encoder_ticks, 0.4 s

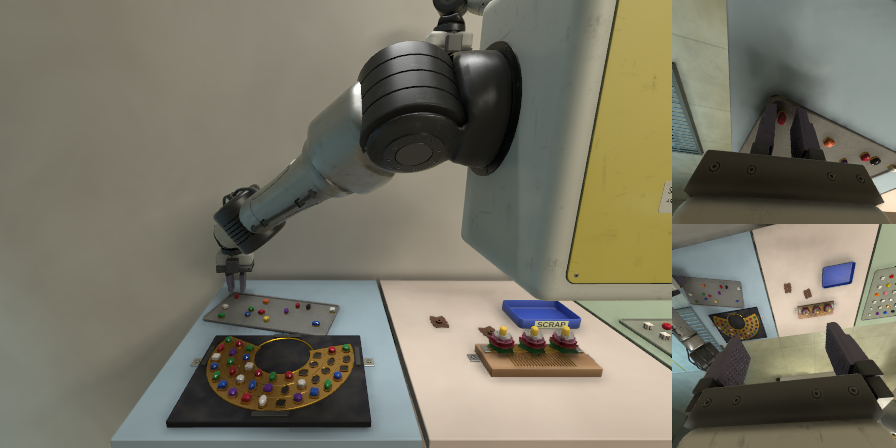R joints 124 4 -99 67 124 -97 63, 525 46 569, 0 0 -100, 0 -100 0, 94. L joints 49 40 -38 33 55 -77 -13, 576 575 36, 0 0 -100, 6 -100 0, 21. Torso joints 420. Camera -340 317 456, 97 -2 -25, -2 -100 1
3458,2089,919,2808,3455,940,2761,94,2610,2502,1620,2423,2672,1176,1897,21,420

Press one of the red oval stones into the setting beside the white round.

3458,2089,919,2808,3455,940,2760,94,2618,2485,1618,2382,2667,1197,1879,21,420
